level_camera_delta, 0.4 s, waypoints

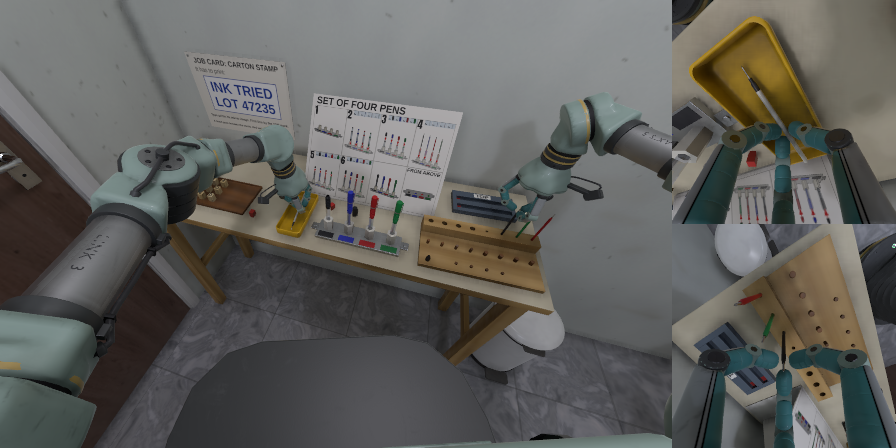R 447 469 451, 0 100 0, -97 0 -24, 14, tips 0 -15 133, 13 7 133, -13 8 133. L -107 563 572, 15 98 15, -95 10 29, 8, tips 0 15 147, 9 -7 146, -8 -6 146. Base. Camera 595, 0 75 66, 100 0 0

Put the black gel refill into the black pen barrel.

R500501500500500500498t500503500i498499500m502499500 L500500500500500500510t500502500i505498501m494497500 B500500500
